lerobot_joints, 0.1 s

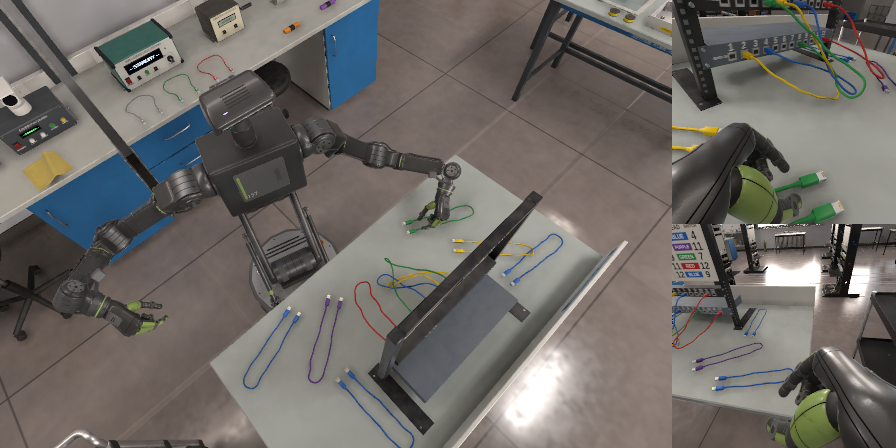R joints -20 63 52 102 112 -91 6, 329 -424 287, -12 63 -77, 98 18 -1, 14, tips 15 26 124, 15 67 125, 6 44 74, -10 40 66, -22 39 60. L joints -3 42 40 68 85 -97 -36, 321 499 40, -13 -63 -77, -98 18 1, 15, tips 15 -26 124, 15 -68 126, 6 -44 74, -10 -40 66, -21 -39 60. Torso joints 449. Base. Camera 859 -54 1322, -47 17 -87, 44 90 -6
{"right_j1.pos": -20.3, "right_j2.pos": 63.1, "right_j3.pos": 52.1, "right_j4.pos": 102.0, "right_j5.pos": 111.6, "right_j6.pos": -90.7, "right_j7.pos": 5.7, "right_grip.pos": 15, "right_thumb_x.pos": 14.8, "right_thumb_y.pos": 26.4, "right_thumb_z.pos": 124.0, "right_index_x.pos": 15.3, "right_index_y.pos": 67.1, "right_index_z.pos": 124.9, "right_middle_x.pos": 6.2, "right_middle_y.pos": 43.9, "right_middle_z.pos": 74.1, "right_ring_x.pos": -10.0, "right_ring_y.pos": 40.2, "right_ring_z.pos": 65.9, "right_little_x.pos": -21.5, "right_little_y.pos": 38.8, "right_little_z.pos": 59.9, "left_j1.pos": -3.2, "left_j2.pos": 41.6, "left_j3.pos": 39.9, "left_j4.pos": 67.5, "left_j5.pos": 85.0, "left_j6.pos": -96.9, "left_j7.pos": -35.6, "left_grip.pos": 15, "left_thumb_x.pos": 14.7, "left_thumb_y.pos": -26.3, "left_thumb_z.pos": 124.3, "left_index_x.pos": 15.3, "left_index_y.pos": -67.9, "left_index_z.pos": 125.7, "left_middle_x.pos": 6.5, "left_middle_y.pos": -43.7, "left_middle_z.pos": 74.2, "left_ring_x.pos": -9.7, "left_ring_y.pos": -40.0, "left_ring_z.pos": 65.9, "left_little_x.pos": -21.4, "left_little_y.pos": -39.3, "left_little_z.pos": 59.6, "t1.pos": 449.4, "forward.pos": 0.0, "left.pos": 0.0, "turn_left.pos": 0.0}

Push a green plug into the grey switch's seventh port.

{"right_j1.pos": -20.3, "right_j2.pos": 63.1, "right_j3.pos": 52.1, "right_j4.pos": 102.0, "right_j5.pos": 111.6, "right_j6.pos": -90.7, "right_j7.pos": 5.7, "right_grip.pos": 15, "right_thumb_x.pos": 14.9, "right_thumb_y.pos": 26.8, "right_thumb_z.pos": 124.0, "right_index_x.pos": 14.7, "right_index_y.pos": 67.2, "right_index_z.pos": 124.8, "right_middle_x.pos": 6.2, "right_middle_y.pos": 43.7, "right_middle_z.pos": 73.5, "right_ring_x.pos": -10.1, "right_ring_y.pos": 40.2, "right_ring_z.pos": 65.7, "right_little_x.pos": -21.3, "right_little_y.pos": 38.8, "right_little_z.pos": 60.0, "left_j1.pos": -4.6, "left_j2.pos": 39.1, "left_j3.pos": 39.9, "left_j4.pos": 71.5, "left_j5.pos": 84.3, "left_j6.pos": -95.5, "left_j7.pos": -33.7, "left_grip.pos": 15, "left_thumb_x.pos": 14.5, "left_thumb_y.pos": -25.8, "left_thumb_z.pos": 124.4, "left_index_x.pos": 15.2, "left_index_y.pos": -67.7, "left_index_z.pos": 125.7, "left_middle_x.pos": 6.4, "left_middle_y.pos": -43.0, "left_middle_z.pos": 73.8, "left_ring_x.pos": -9.7, "left_ring_y.pos": -39.9, "left_ring_z.pos": 65.9, "left_little_x.pos": -21.6, "left_little_y.pos": -39.4, "left_little_z.pos": 59.4, "t1.pos": 449.3, "forward.pos": 0.2, "left.pos": 0.0, "turn_left.pos": 0.0}
